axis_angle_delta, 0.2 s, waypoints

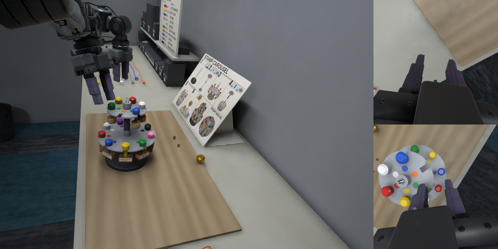R 185 -174 242, 26 -24 -93, -70 -72 -1, 33. L 222 214 171, 0 0 -100, -65 -76 0, 40. Base. Camera 246 -852 537, 23 85 -48, 97 -20 11

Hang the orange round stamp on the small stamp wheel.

right position: -0.4 -2.5 0.0; rotation: 0.09 0.12 0.99 9.1
left position: 0.0 -0.1 0.0
base: 0.0 0.0 0.0
